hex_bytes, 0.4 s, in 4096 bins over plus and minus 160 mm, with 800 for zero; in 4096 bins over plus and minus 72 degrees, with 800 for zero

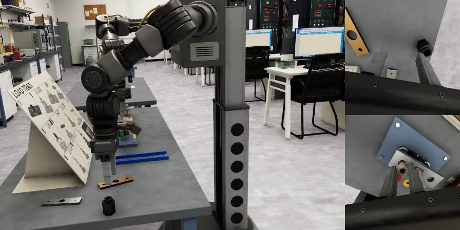R -248 345 1370, 0 100 0, -81 -1 58, 20. L -197 396 850, 0 100 0, 0 0 -100, 54. Base. Camera 1242, -1 25 97, 100 5 0

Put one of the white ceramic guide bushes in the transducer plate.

800800800800800800FFF825A348E18017F877A82F800800800
